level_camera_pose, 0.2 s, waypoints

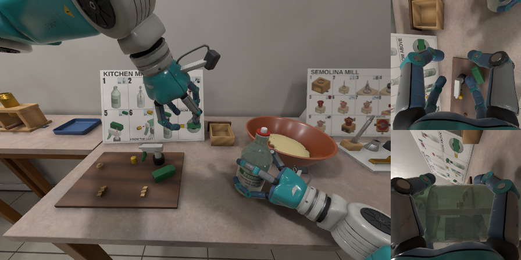R 133 261 250, -69 2 72, -51 70 -50, 76, tips 0 -47 121, 43 0 122, 0 43 122, -43 0 121. L -23 131 284, 31 88 37, 71 4 -71, 52, tips 0 33 123, 32 0 123, 0 -33 123, -32 0 123. Base. Head 26 31. Camera 330, 0 52 86, 100 0 0
R533565312431502572449570450076t500500500i500500500m500500500r500500500 L494533321531588537571504429052t500500500i500500500m500500500r500500500 B500500500 E500500

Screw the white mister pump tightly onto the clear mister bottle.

R533565313431503572450570449061t500539488i449500474m500450475r551500475 L486535322523591535592491461051 E499500
